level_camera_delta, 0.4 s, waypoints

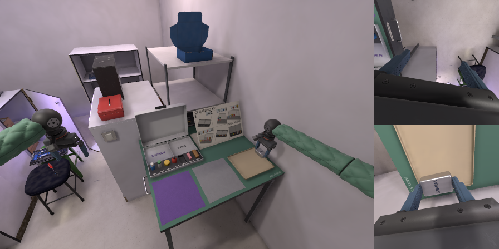R 486 732 667, 0 100 1, -38 -1 92, 65. L -542 545 470, 0 100 0, -98 0 -17, 110. Base. Head -10 37. Camera 854, 0 61 79, 100 0 0

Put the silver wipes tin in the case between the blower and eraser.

R353499506500500500494 L499501500500500500500 B500500500
